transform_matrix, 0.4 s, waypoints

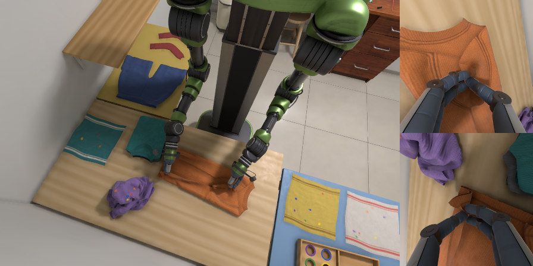R 501 -219 31, 56 -4 -83, -78 -35 -51, 0, tips 0 -6 143, 12 6 145, -12 6 145. L 467 120 46, 54 -5 -84, 71 -52 48, 0, tips 0 8 145, 12 -4 147, -12 -4 147. Base. Camera 685 5 1081, -39 -11 -91, -31 95 1
right matrix: 0.268 -0.784 0.560 0.501 -0.935 -0.351 -0.044 -0.219 0.231 -0.512 -0.828 0.031; gripper: 0.000; thumb: 0.000 -0.006 0.143; index: 0.012 0.006 0.145; middle: -0.012 0.006 0.145
left matrix: 0.457 0.710 0.535 0.467 0.856 -0.516 -0.046 0.120 0.243 0.479 -0.843 0.046; gripper: 0.000; thumb: 0.000 0.008 0.145; index: 0.012 -0.004 0.147; middle: -0.012 -0.004 0.147
base: 0.000 0.000 0.000

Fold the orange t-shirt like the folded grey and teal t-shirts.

right matrix: 0.260 -0.736 0.625 0.489 -0.926 -0.374 -0.056 -0.220 0.275 -0.564 -0.778 0.031; thumb: 0.000 0.010 0.135; index: 0.012 -0.007 0.139; middle: -0.012 -0.006 0.139
left matrix: 0.451 0.701 0.553 0.446 0.856 -0.516 -0.045 0.121 0.253 0.493 -0.832 0.044; thumb: 0.000 -0.014 0.133; index: 0.012 0.014 0.138; middle: -0.012 0.013 0.138
